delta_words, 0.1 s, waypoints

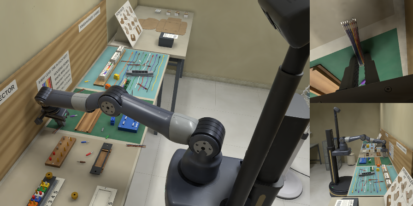R -391 907 1031, 9 94 33, -96 -1 28, 13. Base. Camera 922, 4 59 81, 100 -8 0

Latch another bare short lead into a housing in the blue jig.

R right 0 tipaway 0 close 13 B500500500
